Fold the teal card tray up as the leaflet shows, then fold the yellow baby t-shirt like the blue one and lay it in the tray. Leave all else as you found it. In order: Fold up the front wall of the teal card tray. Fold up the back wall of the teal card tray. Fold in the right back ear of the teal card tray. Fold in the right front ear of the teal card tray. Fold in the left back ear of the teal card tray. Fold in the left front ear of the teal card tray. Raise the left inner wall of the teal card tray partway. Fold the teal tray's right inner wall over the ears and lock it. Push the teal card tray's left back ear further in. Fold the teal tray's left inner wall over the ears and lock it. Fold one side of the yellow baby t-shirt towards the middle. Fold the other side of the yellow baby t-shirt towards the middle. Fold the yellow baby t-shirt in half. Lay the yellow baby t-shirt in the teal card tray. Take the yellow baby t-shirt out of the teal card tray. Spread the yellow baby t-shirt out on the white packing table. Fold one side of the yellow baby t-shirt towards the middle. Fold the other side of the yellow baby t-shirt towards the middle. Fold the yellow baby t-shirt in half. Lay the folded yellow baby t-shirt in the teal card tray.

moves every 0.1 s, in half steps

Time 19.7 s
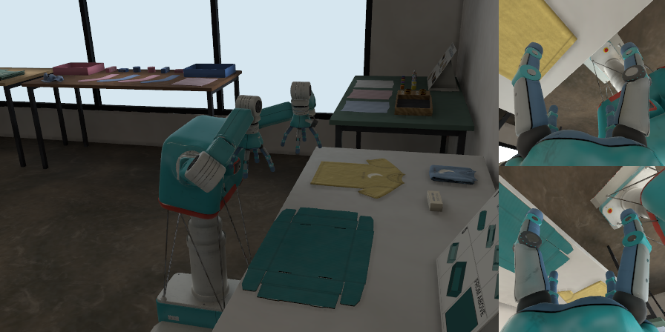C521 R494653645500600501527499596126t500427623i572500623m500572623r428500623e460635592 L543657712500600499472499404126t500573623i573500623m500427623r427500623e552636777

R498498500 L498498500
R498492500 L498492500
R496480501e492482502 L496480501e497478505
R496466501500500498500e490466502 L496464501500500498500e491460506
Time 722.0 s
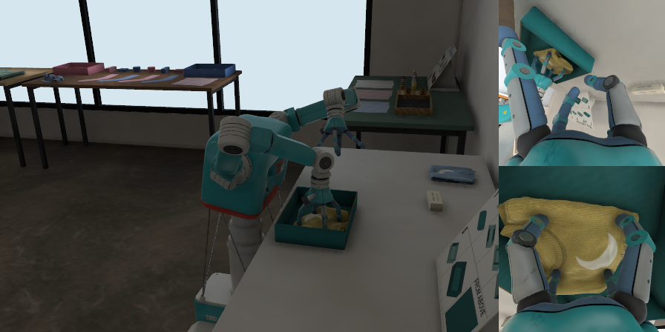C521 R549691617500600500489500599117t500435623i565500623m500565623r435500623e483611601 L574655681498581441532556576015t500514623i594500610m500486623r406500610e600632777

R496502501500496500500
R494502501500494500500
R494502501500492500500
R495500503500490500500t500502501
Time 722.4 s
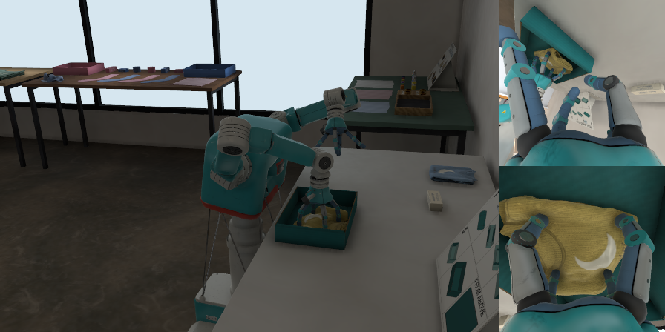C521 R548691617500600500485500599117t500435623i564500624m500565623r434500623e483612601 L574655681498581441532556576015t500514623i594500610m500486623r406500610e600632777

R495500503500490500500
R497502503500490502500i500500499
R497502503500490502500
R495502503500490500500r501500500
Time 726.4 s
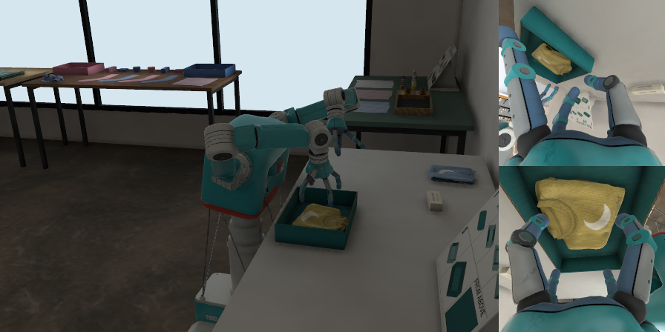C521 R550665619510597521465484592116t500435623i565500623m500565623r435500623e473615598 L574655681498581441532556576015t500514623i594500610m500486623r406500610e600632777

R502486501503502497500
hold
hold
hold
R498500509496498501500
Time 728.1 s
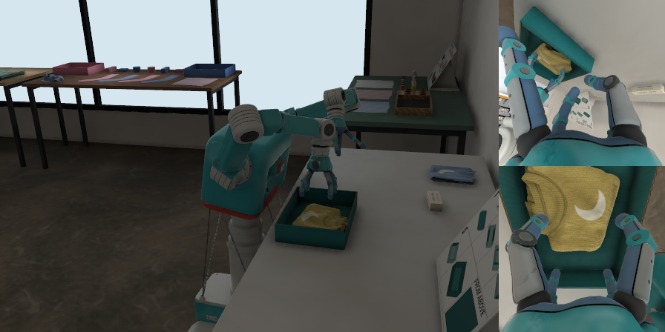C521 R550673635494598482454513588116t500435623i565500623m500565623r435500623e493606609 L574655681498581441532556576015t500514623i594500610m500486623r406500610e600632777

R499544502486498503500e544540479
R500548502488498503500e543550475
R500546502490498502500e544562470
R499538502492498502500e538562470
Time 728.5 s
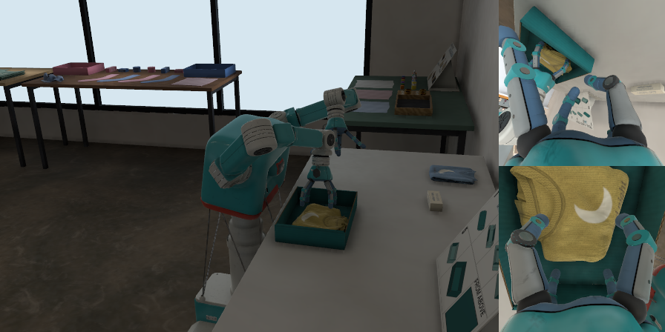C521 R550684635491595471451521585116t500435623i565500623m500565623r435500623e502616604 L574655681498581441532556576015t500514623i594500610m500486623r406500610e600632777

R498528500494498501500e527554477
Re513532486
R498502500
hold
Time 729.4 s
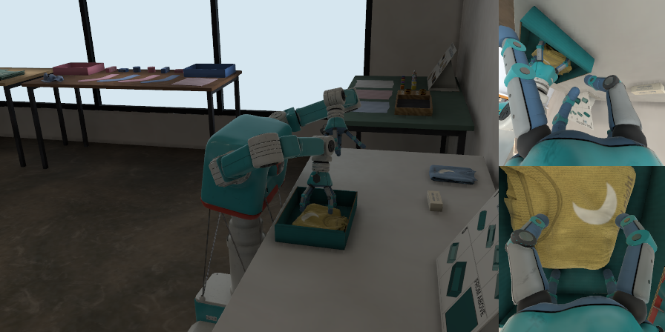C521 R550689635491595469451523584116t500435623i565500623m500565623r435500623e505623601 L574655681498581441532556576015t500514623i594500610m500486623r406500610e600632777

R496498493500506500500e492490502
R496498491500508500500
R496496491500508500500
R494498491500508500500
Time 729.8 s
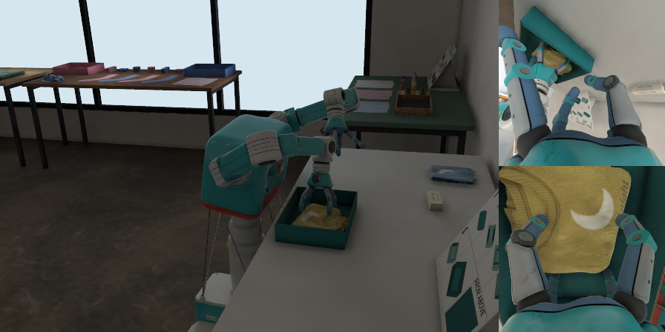C521 R549688633489595469456523587116t500435623i565500623m500565623r435500623e504622601 L574655681498581441532556576015t500514623i594500610m500486623r406500610e600632777

R494498491500506500500
R496498491500506500500
R496496491500508500500
R496496491500508500500
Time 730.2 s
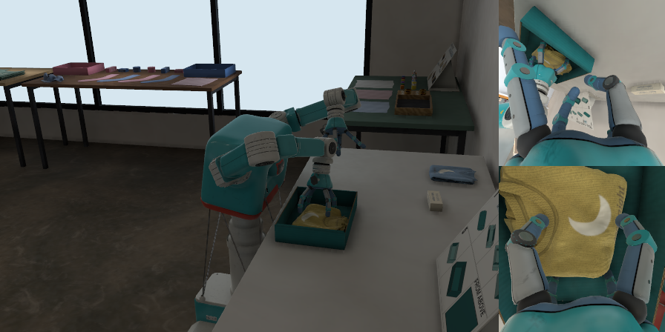C521 R549688631487595470461523589116t500435623i565500623m500565623r435500623e502622600 L574655681498581441532556576015t500514623i594500610m500486623r406500610e600632777

R496496491500508500500
R496498493500508500500e494492501
R494498493500506498500e493488504
R494496493500504498500
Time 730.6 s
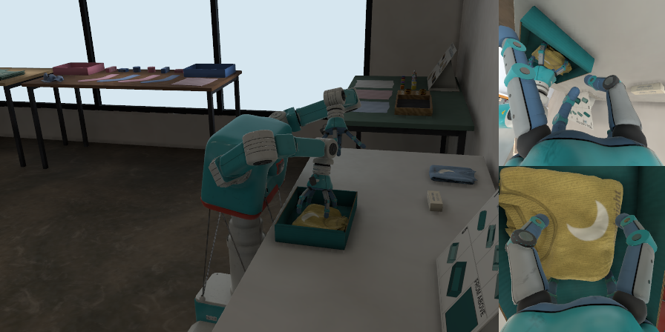C521 R548688629486595471466523591116t500435623i565500623m500565623r435500623e501621600 L574655681498581441532556576015t500514623i594500610m500486623r406500610e600632777

R497498495500504500500
hold
R498498500
hold
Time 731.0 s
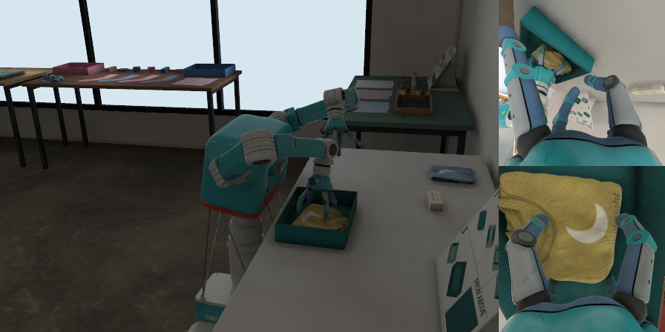C521 R548688628485595471468523592116t500435623i565500623m500565623r435500623e500621600 L574655681498581441532556576015t500514623i594500610m500486623r406500610e600632777

hold
hold
R496496499500502500500
R493496498500504500500
R493498498500506500500
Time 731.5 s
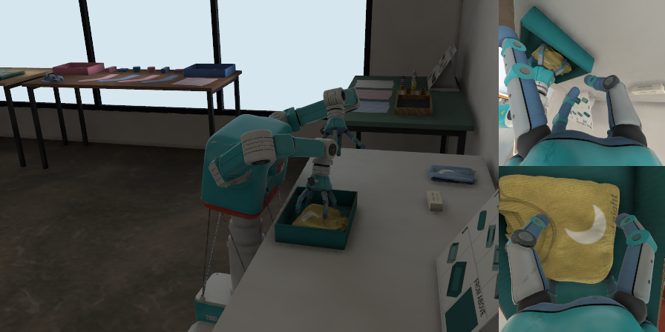C521 R547688628485595472469523592116t500435623i565500623m500565623r435500623e500621600 L574655681498581441532556576015t500514623i594500610m500486623r406500610e600632777

R493498498
R493498498500504500500
R491498498498504500500
hold
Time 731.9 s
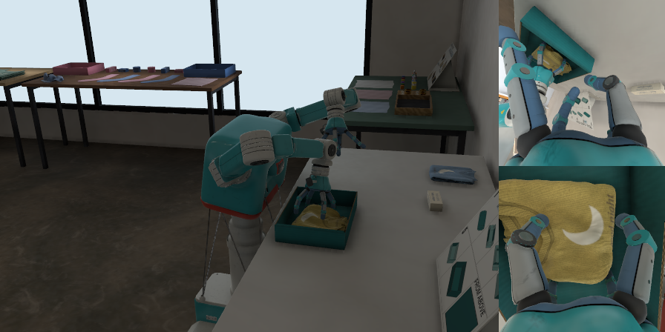C521 R546688627483595472472523593116t500435623i565500623m500565623r435500623e499621599 L574655681498581441532556576015t500514623i594500610m500486623r406500610e600632777

R498496499500502500500
hold
hold
hold
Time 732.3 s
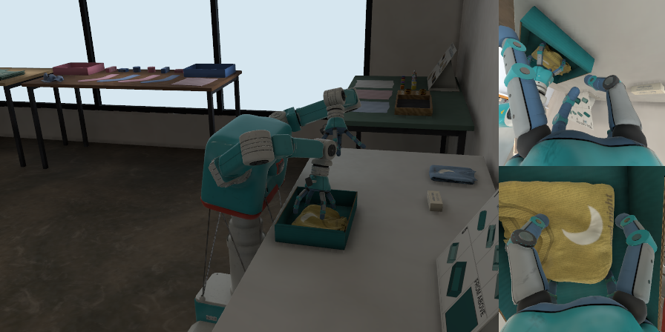C521 R546688627483594472473523593116t500435623i565500623m500565623r435500623e499621599 L574655681498581441532556576015t500514623i594500610m500486623r406500610e600632777

R501498506500498500500
R502496510500496500500
R506494515500494500500
R509492518500492498500
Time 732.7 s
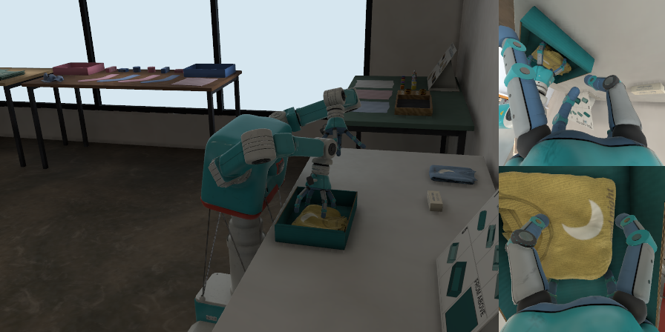C521 R547688629484594471470523592116t500435623i565500623m500565623r435500623e500620600 L574655681498581441532556576015t500514623i594500610m500486623r406500610e600632777

R509488518500490498500
R507484513502490500500
R504480507506492499500
R503476503509494496500
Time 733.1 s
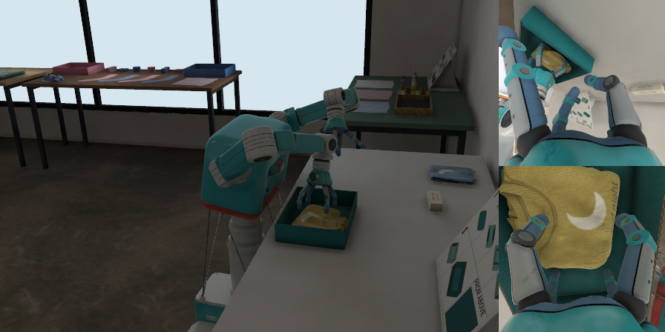C521 R548685632487595472464522591116t500435623i565500623m500565623r435500623e501619601 L574655681498581441532556576015t500514623i594500610m500486623r406500610e600632777

R500474500509496496500
R500474500509498496500
R500474500507498496500
R500474500505500497500
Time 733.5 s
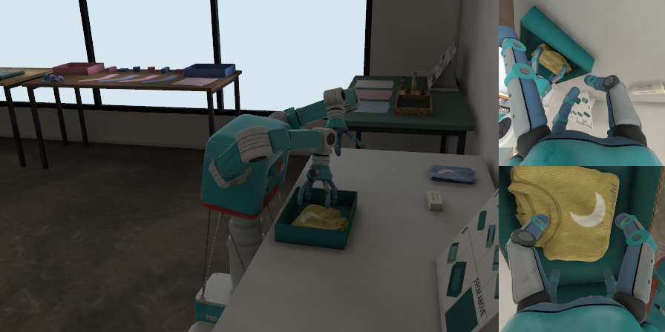C521 R549680632491597479463516591116t500435623i565500623m500565623r435500623e497618600 L574655681498581441532556576015t500514623i594500610m500486623r406500610e600632777

R500478500505500497500
R500484500e494506493
hold
R498496500
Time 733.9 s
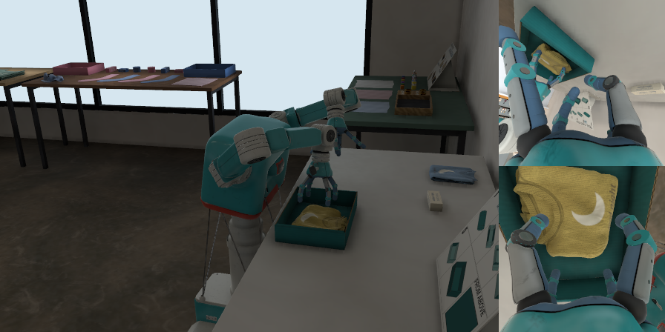C521 R549677632492598481463515592116t500435623i565500623m500565623r435500623e496619599 L574655681498581441532556576015t500514623i594500610m500486623r406500610e600632777

hold
hold
R497486495503500497500t500496500i503500500m500504500r497500500 L500494506t500504500m500496500
R495472487507500496500t500492500i507500500m500508500r492500500 L501490512t500512500m500488500
R492456477509502494500 L501486518t500520500m500480500
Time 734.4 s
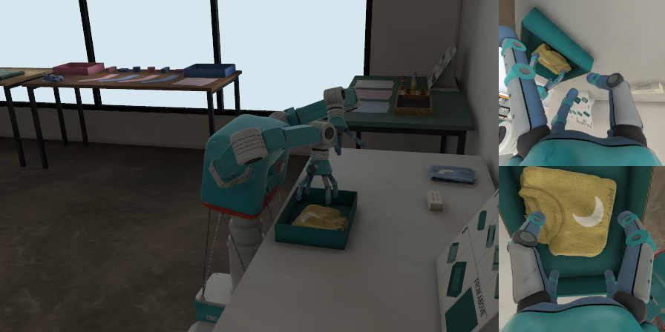C521 R548674630494599484463512592126t500429623i570500623m500571623r429500623e493619598 L574654683498581441532556576028t500522623i594500610m500480623r406500610e601631778

R490446469510504491500r496500500 L500486523t500524500m500475500
R489442466514504488500 L502484526t500526500m500472500
R488444462514504488500 L502484526t500526499m500471499
R485448458514506490500 L502484524t500527499m500471499
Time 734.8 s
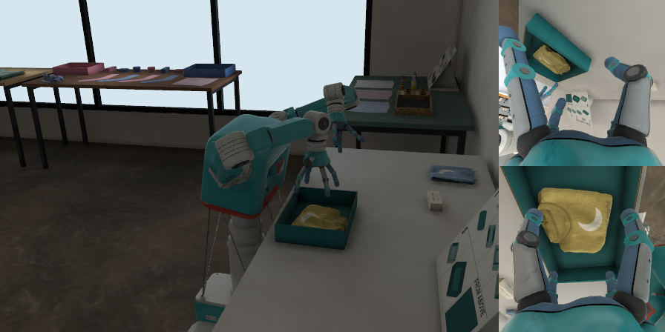C521 R546662622501600494467506594126t500427623i572500623m500573623r427500623e483620594 L575651688498581441532556576093t500554624i594500610m500447624r406500610e601631783

R484452454514508490500 L502484524t500520500m500475499
R483456451513510493500 L502484526
R481460449514512497500 L501484527t500507500
R480464445514512497500 L502484526
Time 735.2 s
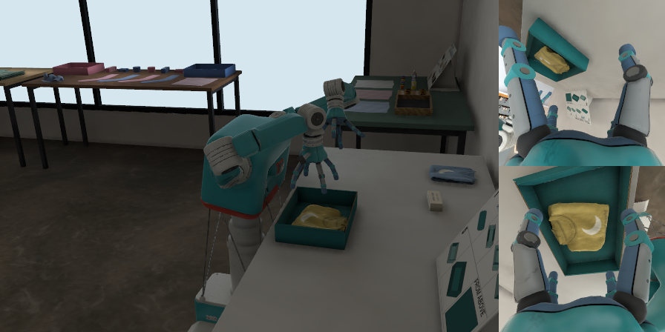C521 R544654613506600503473498596126t500427623i572500623m500573623r427500623e475623592 L575649693498581441532556576126t500571624i594500610m500427623r406500610e601630788

R478468444514512497500 L502484524
R476470444512512497500 L502484524
R476472444512512497500 L501484527
R474474445512514499500 L501484527e495492528
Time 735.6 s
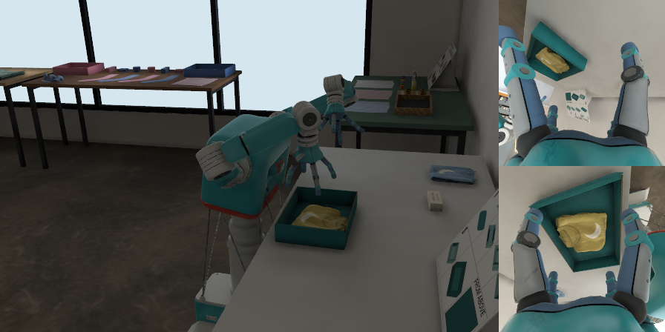C521 R538647600509599514483488598126t500427623i572500623m500573623r427500623e469626590 L576646699498581441532556576126t500573623i594500610m500427623r406500610e600630793

R473476443512514499500 L502484526
R473478443512512497500 L502482524
R473478443512512497500 L502484524
R473480441510512498500 L502484526
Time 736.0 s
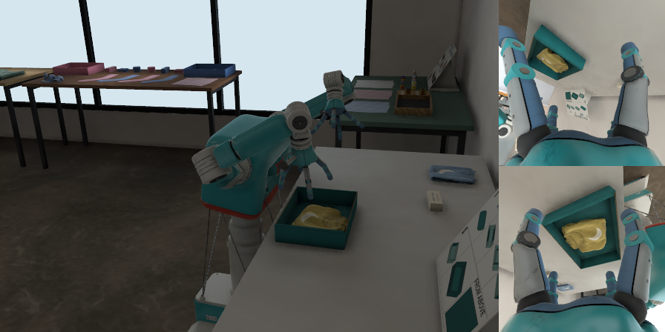C521 R533643587513597522492479597126t500427623i572500623m500573623r427500623e466629589 L577643704498581441532556576126t500573623i594500610m500427623r405500610e599628798

R472482445508512498500 L502484526
R474484455506510499500 L501486520
R481488464503508497500e493494504 L500490515
R484490469504506499500e492486508 L501490514
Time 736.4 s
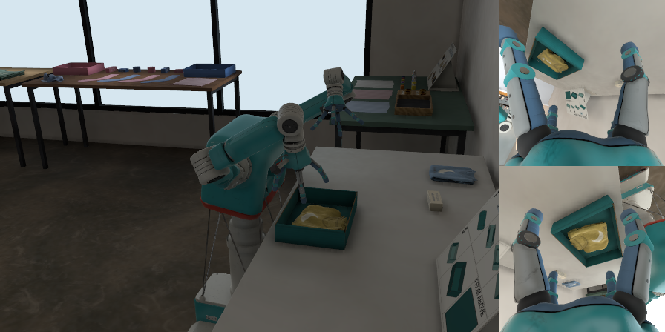C521 R528641578516595525498475597126t500427623i572500623m500573623r427500623e465629589 L577640708498581441532556576126t500573623i595500610m500427623r405500610e598628802

R479488464504508499500e492484508 L502490516
R473488457504508499500e492482510 L501488518
R470492454506510499500e495480512 L501486520
R473492459505510497500e496482509 L501486520
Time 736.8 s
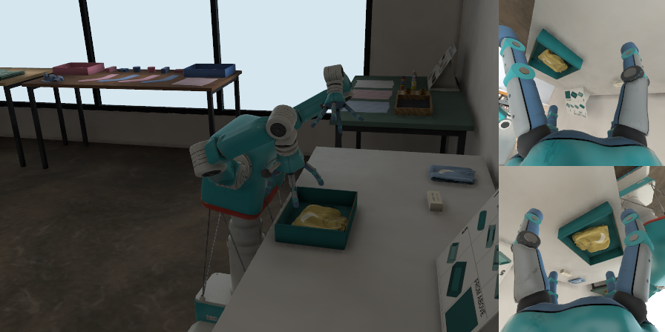C521 R523639569519594528503470595126t500427623i572500623m500573623r427500623e463625591 L578638712498581441532556576126t500573623i595500610m500427623r405500610e598628805

R480494470 L500490515
R490496484500502500500 L500494506
R497498495
hold
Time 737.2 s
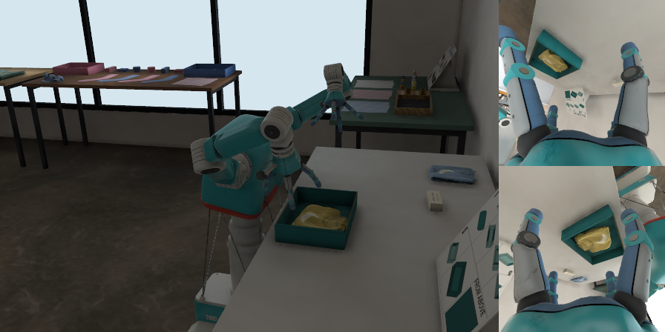C521 R522638566520594529505470595126t500427623i572500623m500573623r427500623e463623592 L578638714498581441532556576126t500573623i595500610m500427623r405500610e597628807

hold
hold
hold
hold
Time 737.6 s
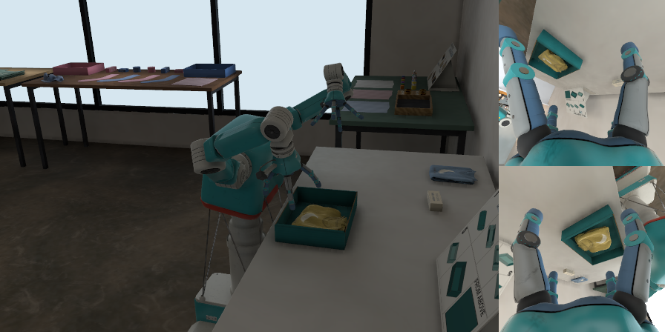C521 R522638566520594528505470595126t500427623i572500623m500573623r427500623e463623592 L578637714498581441532556576126t500573623i595500610m500427623r405500610e597628807

hold
hold
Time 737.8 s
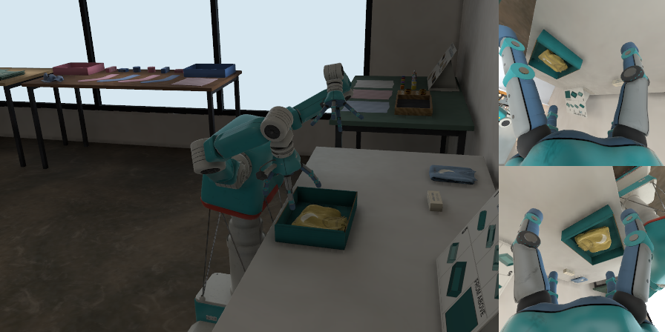C521 R522638566520594528505470595126t500427623i572500623m500573623r427500623e463623592 L578637714498581441532556576126t500573623i595500610m500427623r405500610e597628806

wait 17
Li501500499
Lr499500499
done
